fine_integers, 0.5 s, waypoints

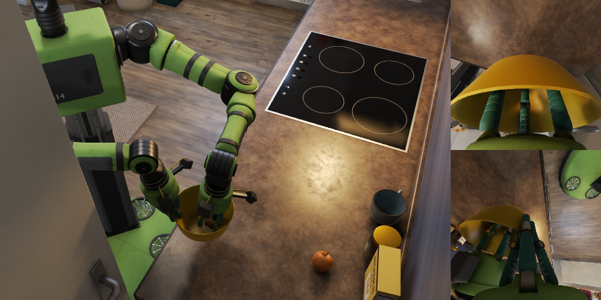R 483 165 133, 10 20 -97, -46 -86 -22, 7. L 510 250 87, 0 -15 -99, 97 22 -3, 38. Camera 1130 57 1095, -63 24 -74, 36 93 0
48269,16467,13271,-28303,7141,-703,681,51026,25038,8652,18966,23789,-1708,3780

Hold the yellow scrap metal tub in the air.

48289,16378,13336,-28295,7176,-730,0,51301,26544,15687,18961,23812,-1684,3845
